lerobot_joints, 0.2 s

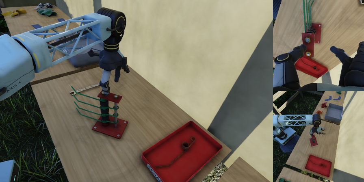R joints 7 25 50 72 -18 91 -13, 658 288 256, 0 0 -100, 61 79 0, 80, tips 0 -52 176, 30 125 157, 0 51 178, -30 123 158. Torso joints 199. Base. Camera 535 -294 716, 30 71 -64, 94 -33 9
{"j1.pos": 7.1, "j2.pos": 24.5, "j3.pos": 49.9, "j4.pos": 72.2, "j5.pos": -18.4, "j6.pos": 91.0, "j7.pos": -12.7, "grip.pos": 52, "thumb_x.pos": 0.0, "thumb_y.pos": -52.3, "thumb_z.pos": 176.2, "index_x.pos": 30.3, "index_y.pos": 124.5, "index_z.pos": 156.9, "middle_x.pos": 0.0, "middle_y.pos": 50.8, "middle_z.pos": 178.3, "ring_x.pos": -30.3, "ring_y.pos": 123.1, "ring_z.pos": 158.5, "t1.pos": 199.3, "forward.pos": 0.0, "left.pos": 0.0, "turn_left.pos": 0.0}

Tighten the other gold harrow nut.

{"j1.pos": 10.6, "j2.pos": 20.7, "j3.pos": 51.0, "j4.pos": 77.4, "j5.pos": -15.9, "j6.pos": 89.2, "j7.pos": -13.6, "grip.pos": 53, "thumb_x.pos": 0.0, "thumb_y.pos": -53.1, "thumb_z.pos": 176.2, "index_x.pos": 30.3, "index_y.pos": 124.5, "index_z.pos": 157.0, "middle_x.pos": 0.0, "middle_y.pos": 50.5, "middle_z.pos": 177.6, "ring_x.pos": -30.3, "ring_y.pos": 125.1, "ring_z.pos": 157.1, "t1.pos": 199.4, "forward.pos": 0.1, "left.pos": 0.0, "turn_left.pos": 0.0}
